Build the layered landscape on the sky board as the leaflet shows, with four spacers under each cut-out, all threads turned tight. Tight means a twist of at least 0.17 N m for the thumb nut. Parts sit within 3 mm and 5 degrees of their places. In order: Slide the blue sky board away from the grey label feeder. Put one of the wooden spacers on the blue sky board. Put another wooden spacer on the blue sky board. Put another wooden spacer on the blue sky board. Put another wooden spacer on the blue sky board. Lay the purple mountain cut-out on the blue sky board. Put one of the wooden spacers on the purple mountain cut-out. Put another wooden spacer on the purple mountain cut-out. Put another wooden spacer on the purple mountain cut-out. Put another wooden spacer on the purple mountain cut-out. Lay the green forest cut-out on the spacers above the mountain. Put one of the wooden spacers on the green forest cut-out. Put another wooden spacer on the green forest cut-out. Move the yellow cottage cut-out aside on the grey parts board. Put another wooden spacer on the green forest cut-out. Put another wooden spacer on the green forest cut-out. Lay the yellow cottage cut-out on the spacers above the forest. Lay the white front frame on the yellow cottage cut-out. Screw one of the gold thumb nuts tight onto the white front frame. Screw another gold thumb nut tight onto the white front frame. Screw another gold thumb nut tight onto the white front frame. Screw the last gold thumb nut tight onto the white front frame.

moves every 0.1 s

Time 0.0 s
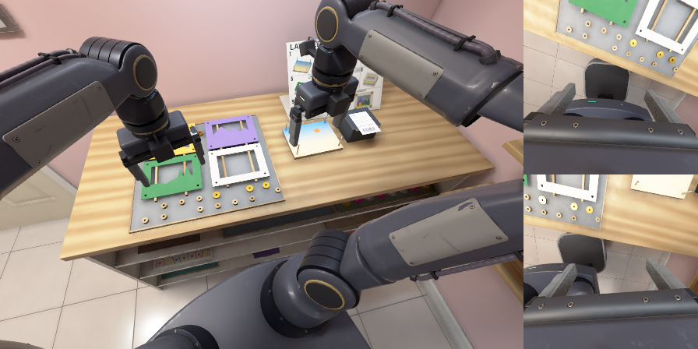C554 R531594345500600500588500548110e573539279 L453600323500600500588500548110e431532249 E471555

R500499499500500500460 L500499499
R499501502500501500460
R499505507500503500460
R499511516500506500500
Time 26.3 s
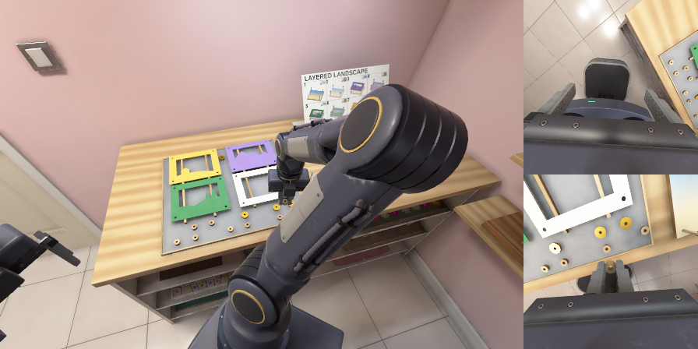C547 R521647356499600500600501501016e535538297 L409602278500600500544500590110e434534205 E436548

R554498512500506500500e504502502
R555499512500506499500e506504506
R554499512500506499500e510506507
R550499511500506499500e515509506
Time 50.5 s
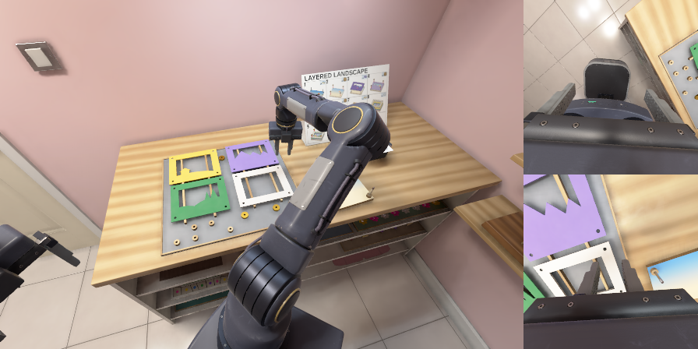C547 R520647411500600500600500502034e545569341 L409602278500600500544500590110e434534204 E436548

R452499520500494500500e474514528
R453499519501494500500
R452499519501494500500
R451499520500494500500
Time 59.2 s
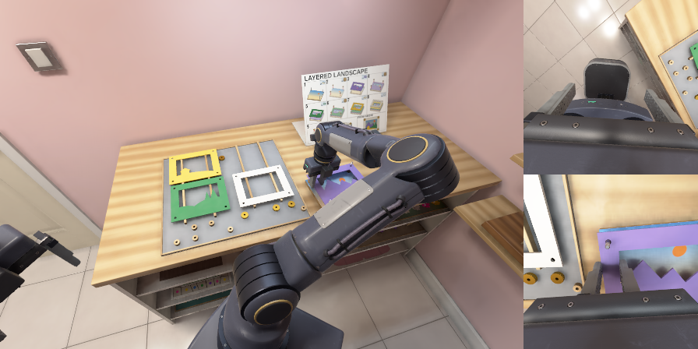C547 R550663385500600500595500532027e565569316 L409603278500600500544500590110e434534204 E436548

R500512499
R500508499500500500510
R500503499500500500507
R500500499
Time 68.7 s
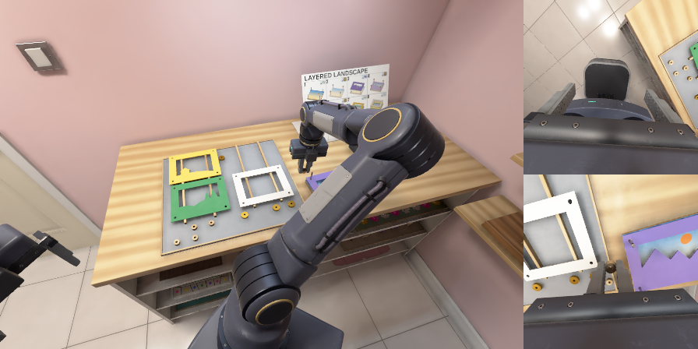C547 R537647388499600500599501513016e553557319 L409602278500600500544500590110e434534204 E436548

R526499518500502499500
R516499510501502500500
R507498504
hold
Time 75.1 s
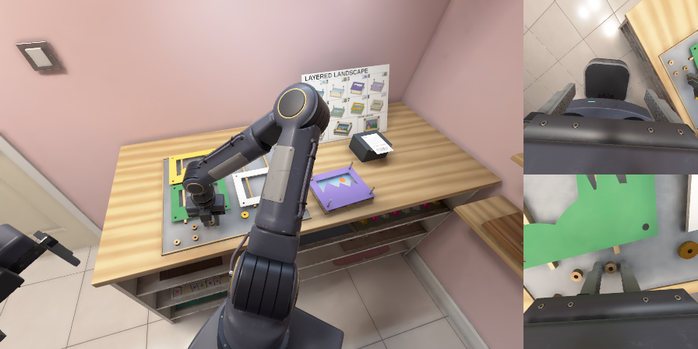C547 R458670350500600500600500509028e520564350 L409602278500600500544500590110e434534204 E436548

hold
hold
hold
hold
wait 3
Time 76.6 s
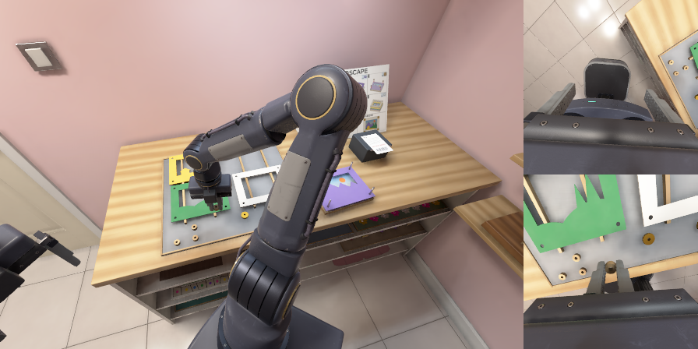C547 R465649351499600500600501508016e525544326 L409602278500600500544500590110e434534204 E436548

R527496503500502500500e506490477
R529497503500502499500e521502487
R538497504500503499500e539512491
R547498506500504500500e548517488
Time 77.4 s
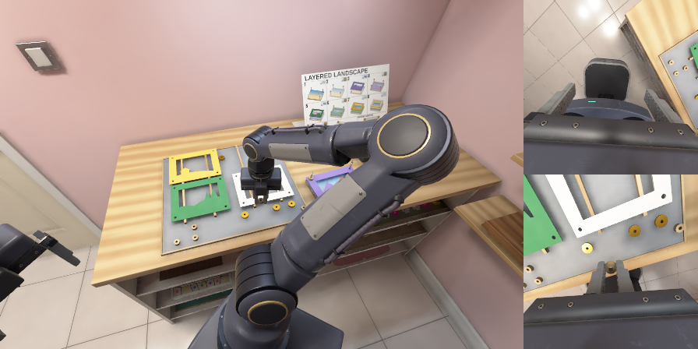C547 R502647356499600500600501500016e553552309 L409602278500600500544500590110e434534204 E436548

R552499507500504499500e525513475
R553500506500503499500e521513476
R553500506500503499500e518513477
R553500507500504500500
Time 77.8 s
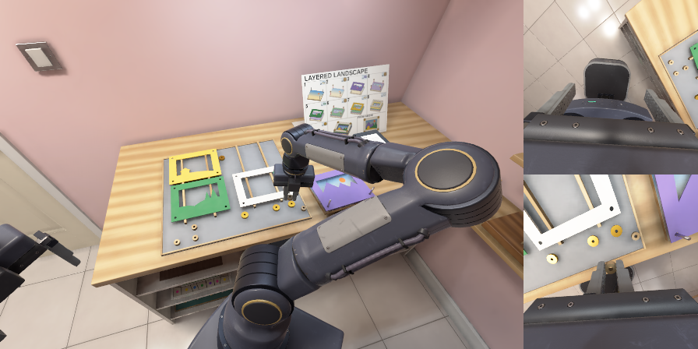C547 R525647359499600500600500494016e563559297 L409602278500600500544500590110e434534204 E436548

R552500507500504500500
R553500507500504499500
R549500506500503499500e510511490
R545499506500503499500e510512493
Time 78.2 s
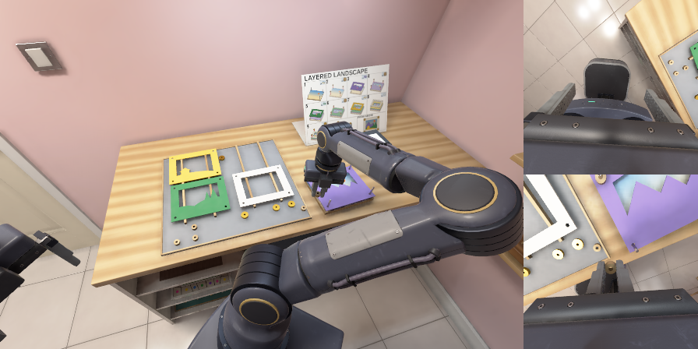C547 R547647363499600500599501489016e568564291 L409602278500600500544500590110e434534204 E436548

R533499504
R520500502500501499500
R509500501
hold
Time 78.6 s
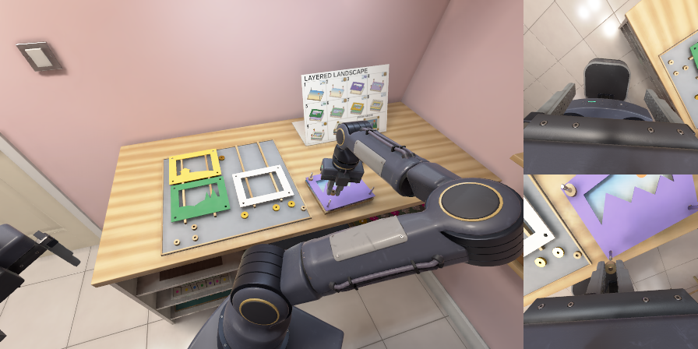C547 R558647364500600500599500487016e570567290 L409602278500600500544500590110e434534204 E436548

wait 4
R499499499
hold
hold
R499505498
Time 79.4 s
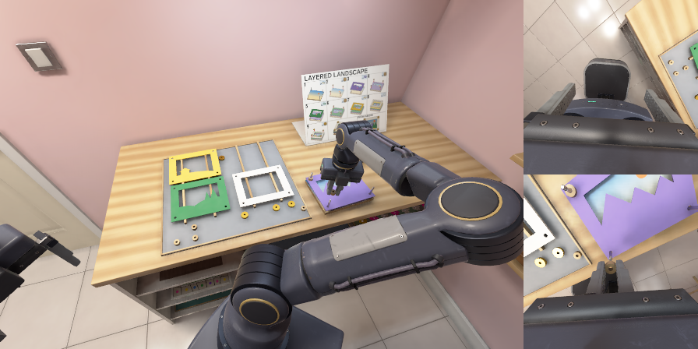C547 R558647364500600500599500487016e570566290 L409602278500600500544500590110e434534204 E436548

R499511497501501500500
R499514497
R499515497
R499514498
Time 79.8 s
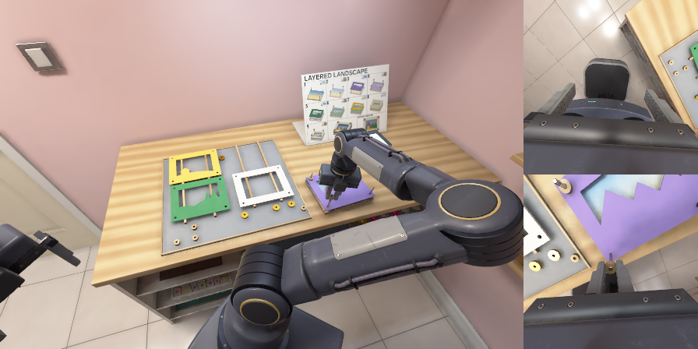C547 R557653363500600500599500486016e571568291 L409602278500600500544500590110e434534204 E436548

R500514499
R500516499
R500520499
R500518499e507512504
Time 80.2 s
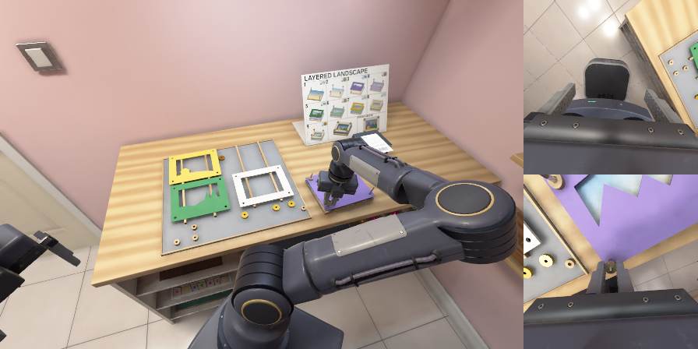C547 R557660363500600500599500486016e573571293 L409602278500600500544500590110e434534204 E436548

R499512499500500500512e506510502
R500505499e502504501
R500501499e500501501
hold
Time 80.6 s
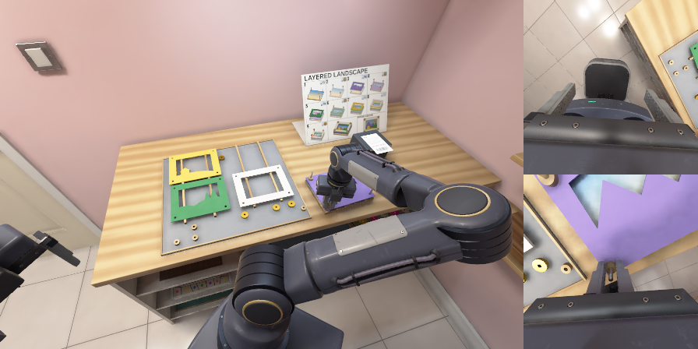C547 R557665363500600500599500486019e574574294 L409602278500600500544500590110e434534204 E436548

hold
hold
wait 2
R499493499
R500484499
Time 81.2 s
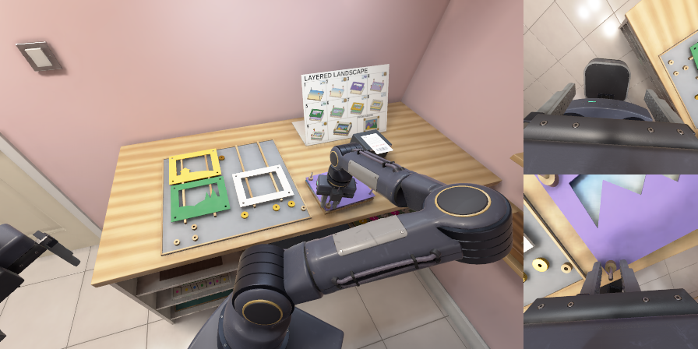C547 R557664363500600500599500486028e574573293 L409602278500600500544500590110e434534204 E436548

R500473499
R498466499
R486466497500499501500
R471471495500497501500
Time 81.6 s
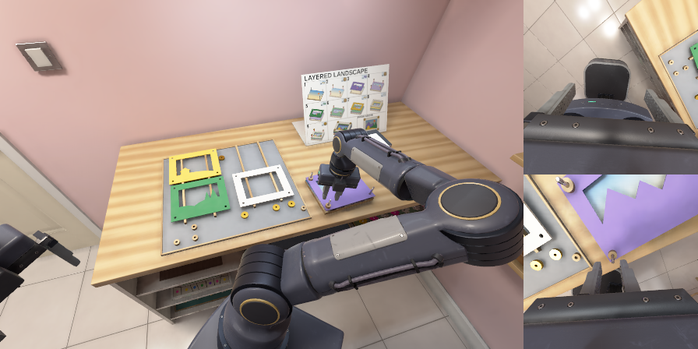C547 R556652363500600501599500486028e570566290 L409602278500600500544500590110e434534204 E436548

R458483493500497500500e490486502
R449494491500496500500e491489508
R447499491500496500500e489489513
R446500491500496500500e487487517
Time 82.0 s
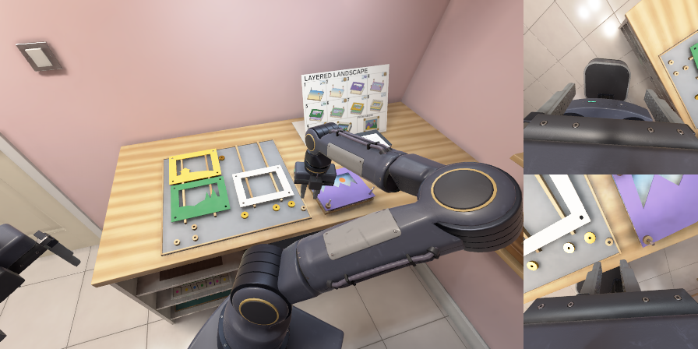C547 R534646360500600500600500492028e565560293 L409602278500600500544500590110e434534204 E436548

R446500491500496501500e486487520
R447499491500496501500e484488522
R446499490500496500500e480487525
R446499490500496500500e476486527
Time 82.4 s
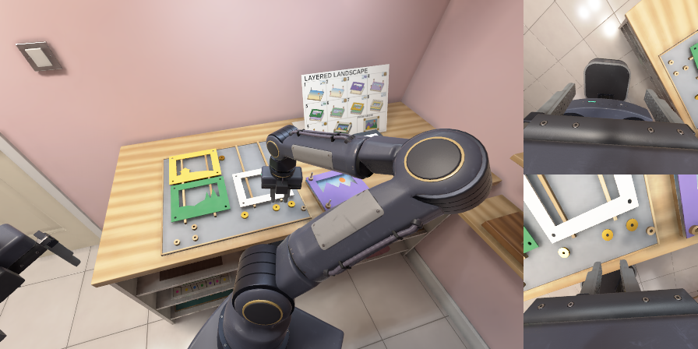C547 R511647356500600500600500498028e557554303 L409602278500600500544500590110e434534204 E436548

R447499491500496501500e472485527
R446499491500496501500e465483526
R447499491500496501500e459482523
R449499492500496501500e454481518
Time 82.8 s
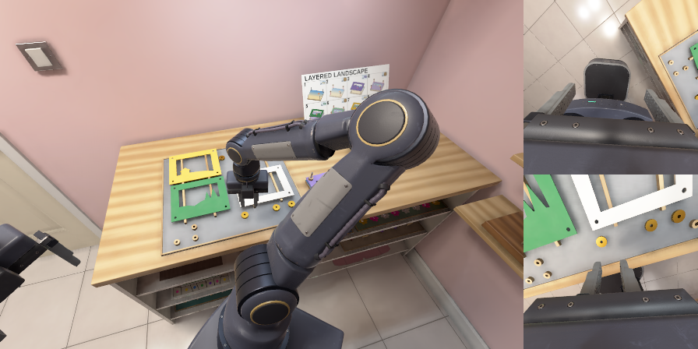C547 R488647353500600500600500504028e542546314 L409602278500600500544500590110e434534204 E436548

R458499493500497501500
R470499495500498501500
R475499496500498501500
R475497496e444479480
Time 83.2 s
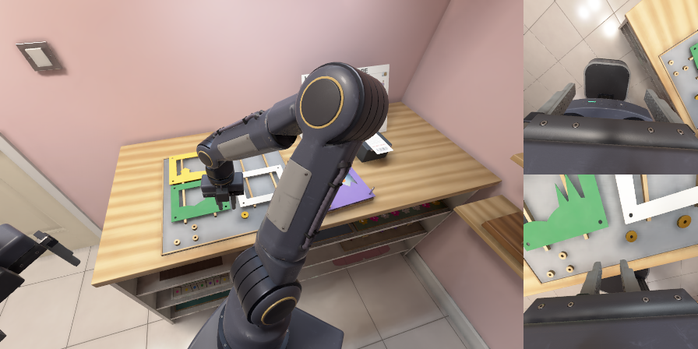C547 R472647350500600500600500508028e523539316 L409602278500600500544500590110e434534204 E436548

R466498495501498501500e424478470
R455501493501496501500
R452509492500496500500
R456516492500496500500
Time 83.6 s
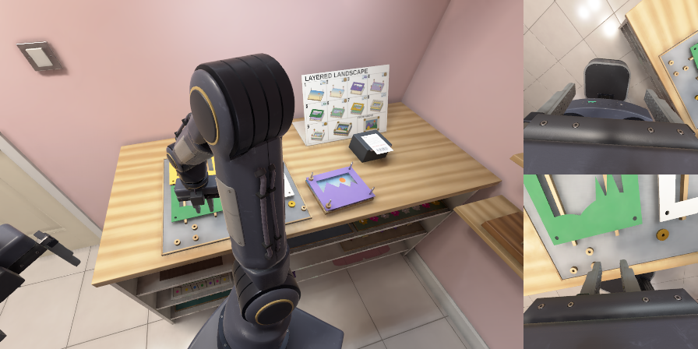C547 R455648348500600501599500512028e491534306 L409603278500600500544500590110e435534204 E436548

R468525494500497501500
R480532495
R490529498
R497520499
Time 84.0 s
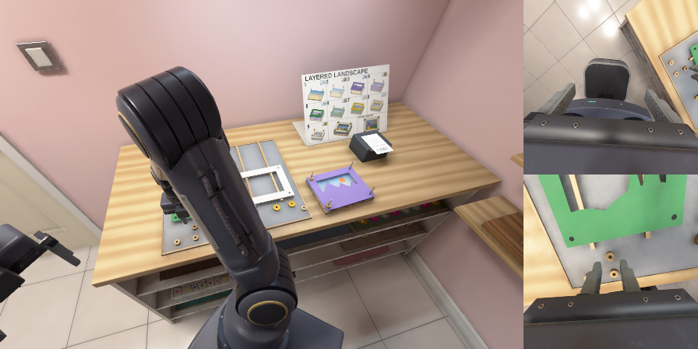C547 R445660346500600501599500515028e473539309 L409603278500600500544500590110e435534204 E436548

R500510499
R501503499
hold
hold
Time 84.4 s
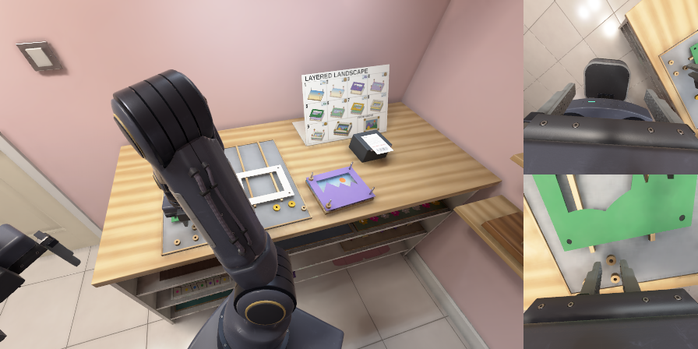C547 R444663346499600501599501515028e471540310 L409602278500600500544500590110e435534204 E436548

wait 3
R501499499
hold
hold
R501503499
R501507499499500500500
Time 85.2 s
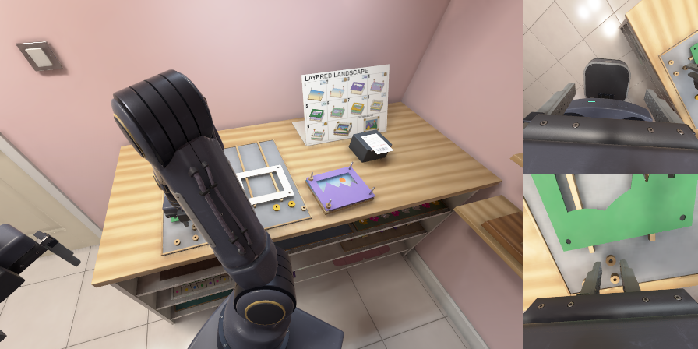C547 R445664346499600500599500515028e471540311 L409602278500600500544500590110e435534204 E436548

R501511499
R501512500
R501511499500500499500
R501508499
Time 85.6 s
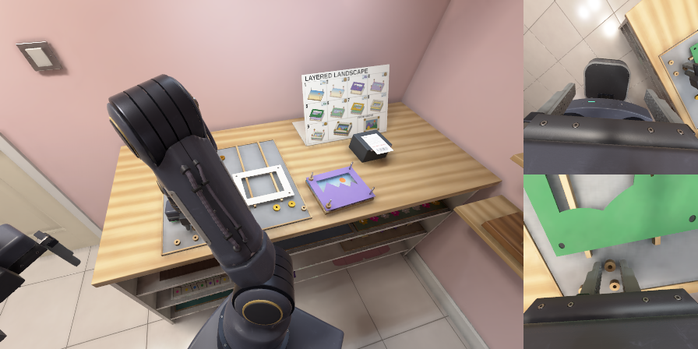C547 R445670346500600500599500515028e467543313 L409603278500600500544500590110e435534204 E436548

R500504499
hold
hold
R501499499500500501472
hold
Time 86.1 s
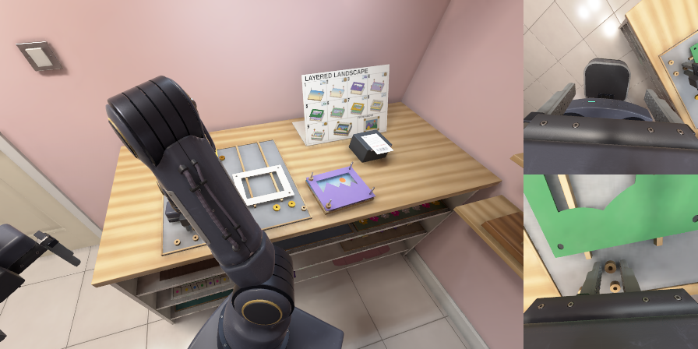C547 R445670346500600499599500515028e466543314 L409603278500600500544500590110e435534204 E436548

hold
hold
hold
hold
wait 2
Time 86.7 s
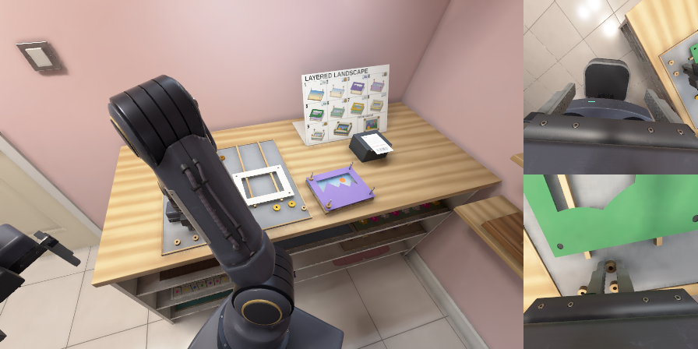C547 R445670346500600499599500515016e466543314 L409603278500600500544500590110e435534204 E436548

R500493500
R500485500
R500472499
R502462500
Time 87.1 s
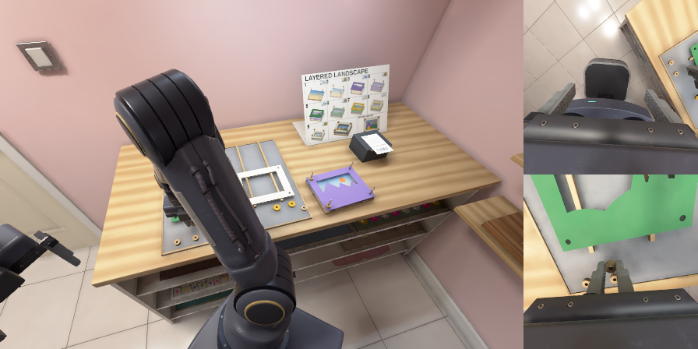C547 R445662346499600500599501515016e471540311 L409603278500600500544500590110e435534204 E436548

R512458504
R523462509500501499500
R535475515500502499500
R544487519500503499500
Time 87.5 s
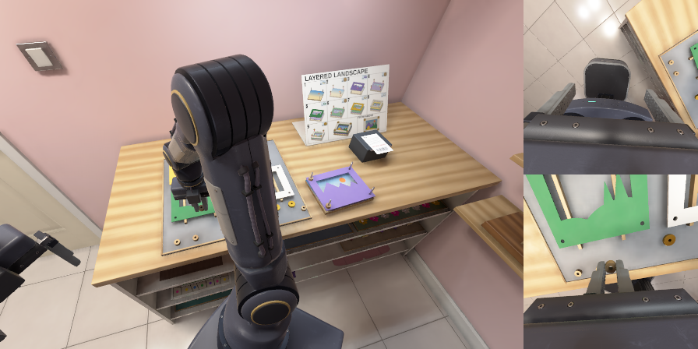C547 R456648352500600499599500513016e489534308 L409603278500600500544500590110e435534204 E436548

R548494520500503500500e533498506
R549498520500503500500e530500506
R549499520e528502507
R550500521501502499500
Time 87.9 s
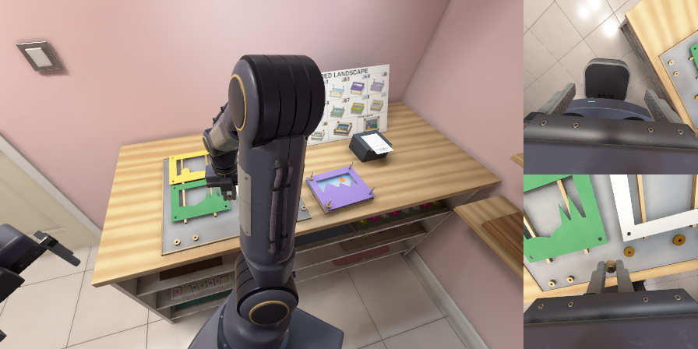C547 R477647361499600499600501510016e504534311 L409602278500600500544500590110e434534204 E436548

R548499520501503499500
R549499520500503499500
R549499520500503500500
R548499521501503500500
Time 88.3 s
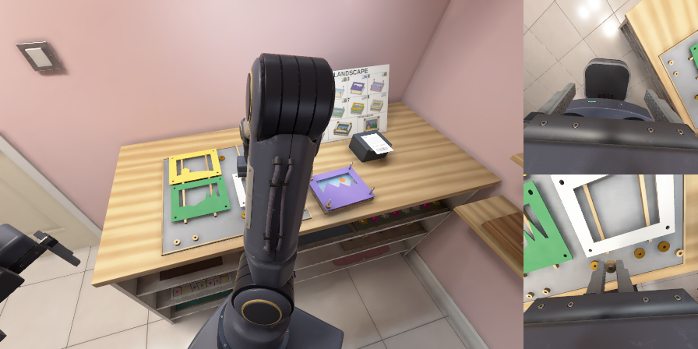C547 R498647370499600499600501505016e508535313 L409603278500600500544500590110e434534204 E436548

R547499521501502499500
R549500521500502499500
R549500520500503500500
R549499520501503500500
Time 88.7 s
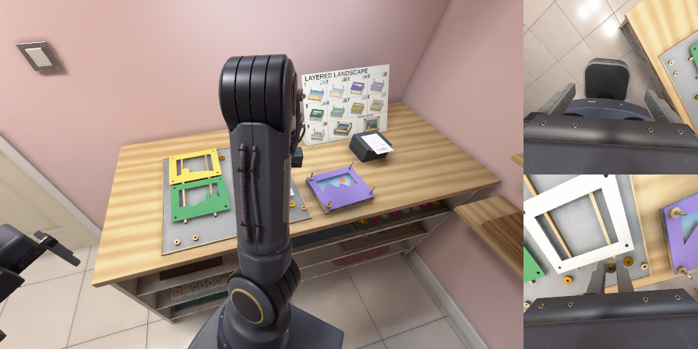C547 R519647379499600499600501501016e499538321 L409603278500600500544500590110e434534204 E436548

R549499520501502500500
R549499520500502499500
R550499520500503499500
R550499520501503500500
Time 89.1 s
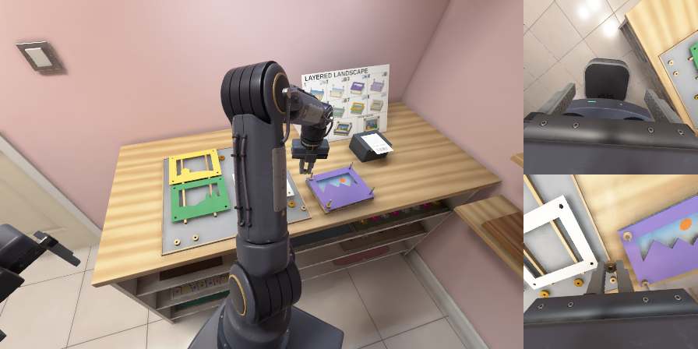C547 R540647388500600499600500497016e498546335 L409603278500600500544500590110e434534204 E436548

R548499519501503500500
R550499520501503500500
R549499520500503500500
R548499520500503499500
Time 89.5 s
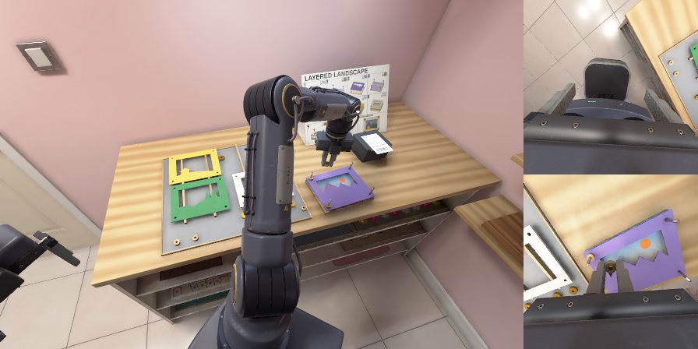C547 R562647397499600499600500493016e506558348 L409602278500600500544500590110e434534204 E436548

R549499520501503499500
R547499519501502500500
R546499518501502500500
R540500516501502500500
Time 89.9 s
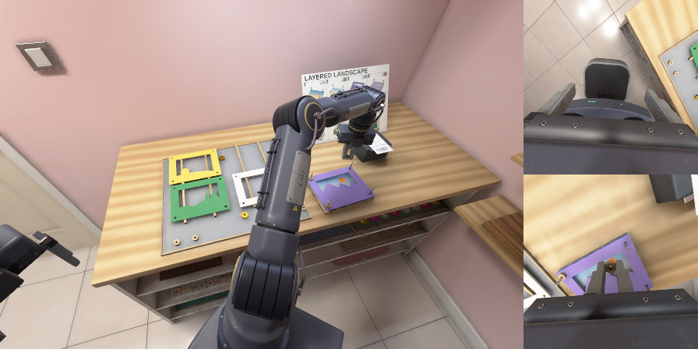C547 R582647406499600499599500489016e520573356 L409602278500600500544500590110e434534204 E436548

R529499511
R517499507501501499500
R507499503
R502499500
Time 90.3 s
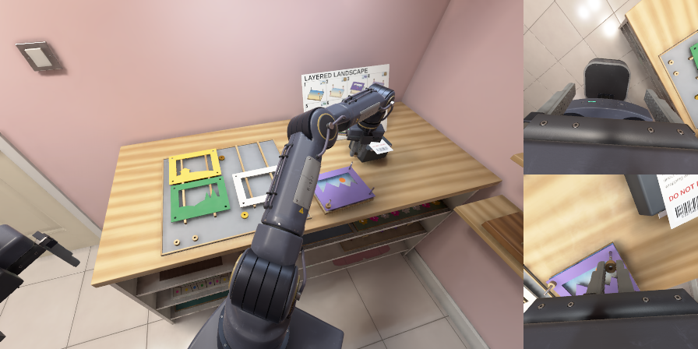C547 R588647409500600500599500488016e529581358 L409602278500600500544500590110e434534204 E436548

hold
hold
R500505498
R499511496500501501500
R499515496
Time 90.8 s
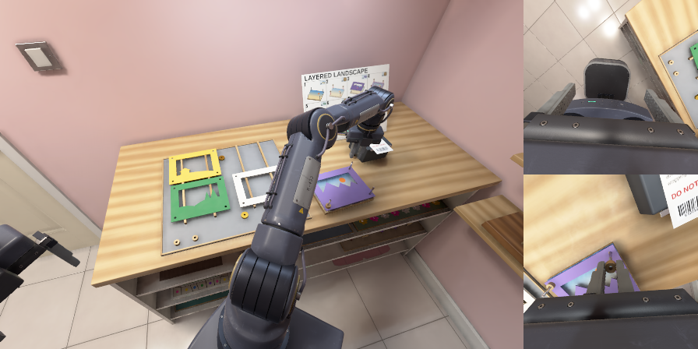C547 R588650408500600500599500488016e529581358 L409602278500600500544500590110e434534204 E436548

R500514497500500500500e497508505
R500514498e497508504
R500514499
R500516499
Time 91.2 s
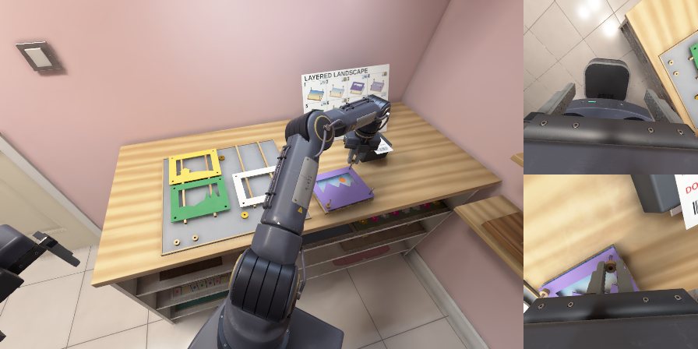C547 R588657408500600500599500488016e528584359 L409602278500600500544500590110e434534204 E436548

R500519499
R500518499
R500513499500500500512
R500505499
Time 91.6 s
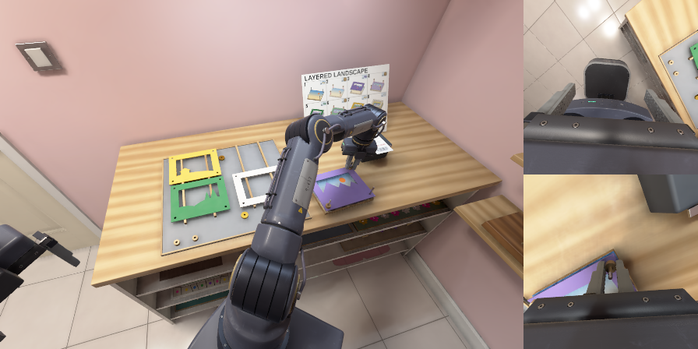C547 R588664408499600499599500488016e529587360 L409602278500600500544500590110e434534204 E436548

hold
hold
hold
hold
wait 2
